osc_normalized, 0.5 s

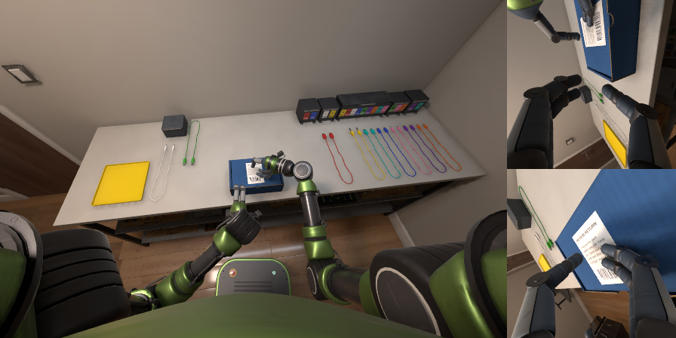R 544 -17 906, 32 55 -77, -36 -68 -64, 26, tips 0 -21 145, 12 22 147, -12 22 147. L 399 62 957, 90 9 -42, -43 22 -87, 30, tips 0 24 145, 12 -23 147, -12 -23 147. Base. Head 0 58. Camera 96 -3 1620, 53 0 -85, 0 -100 0

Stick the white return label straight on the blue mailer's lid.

[-0.187, -0.009, 0.111, 0.000, 0.000, 0.000, 0.49, 0.000, 0.000, 0.000, 0.000, -0.026, -0.003, 0.000, -0.041, -0.015, 0.009, 0.009, -0.005, -0.003, 0.004, 0.000, 0.52, 0.000, 0.000, 0.000, 0.000, 0.000, 0.000, 0.000, 0.000, 0.000, 0.000, 0.003, 0.003, 0.000, 0.000]
